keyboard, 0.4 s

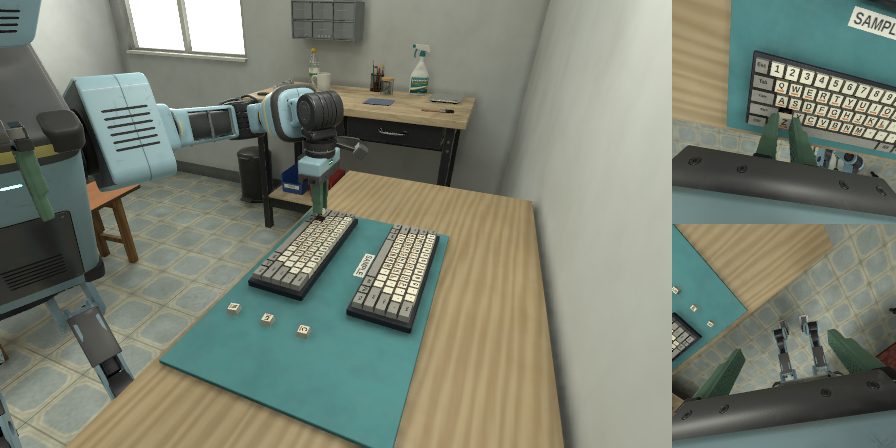R -338 179 294, 0 100 0, -71 0 -71, 110. L -28 373 735, 0 100 1, -37 1 -93, 15. Base. Camera 441, 1 50 87, 100 -2 0

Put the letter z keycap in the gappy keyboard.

L> a1 f5 s1 x15
